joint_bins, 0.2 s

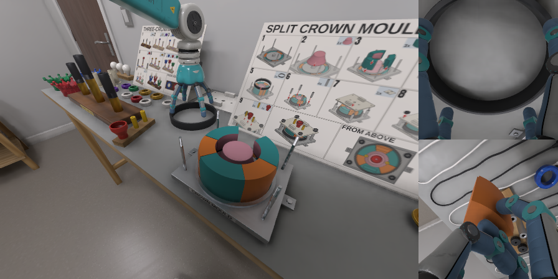R joints 33 140 -81 119 -57 45 -105, 146 -620 160, -1 -1 -100, -13 -99 1, 0, tips 0 22 81, 20 0 124, 0 -5 106, -21 0 124. L joints 87 27 -101 51 -72 68 -9, 585 159 49, 0 0 -100, 68 -73 0, 126, tips 0 73 123, 73 0 123, 0 -73 123, -73 0 123. Torso joints 495. Base. Head 11 38. Camera 161 17 250, 77 16 -62, 20 -98 0

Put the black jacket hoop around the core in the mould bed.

118 124 160 147 116 131 173 0 128 128 128 128 128 128 128 128 128 128 128 128 128 128 128 128 128 128 128 255 128 128 128 128 128 128 128 128 128 128 128 128 128 128 128 128 128 128
